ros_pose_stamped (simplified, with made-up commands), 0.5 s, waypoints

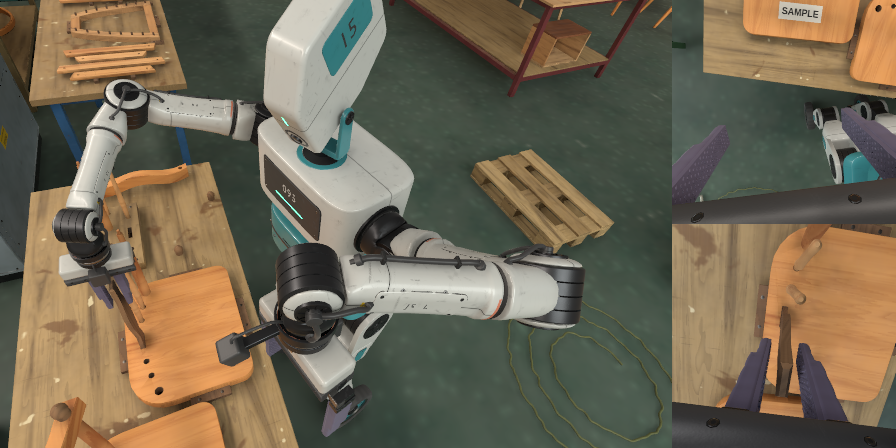R 513 -149 246, 0 -1 -100, -96 28 0, 30. L 355 336 519, 0 0 -100, 0 -100 0, 128. Base. Camera 498 508 1111, -47 -48 -74, -78 62 9
right_pose: {position: {x: 0.5129, y: -0.1492, z: 0.2458}, orientation: {x: 0.600, y: -0.800, z: 0.003, w: 0.005}}
right_gripper: {position: 0.0296}
left_pose: {position: {x: 0.3549, y: 0.3355, z: 0.5187}, orientation: {x: 1.000, y: 0.000, z: 0.000, w: 0.000}}
left_gripper: {position: 0.1280}
base: {forward: 0.0000, left: 0.0000, turn_left: 0.000}

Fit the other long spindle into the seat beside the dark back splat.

right_pose: {position: {x: 0.5114, y: -0.1532, z: 0.3169}, orientation: {x: 0.600, y: -0.800, z: 0.003, w: 0.005}}
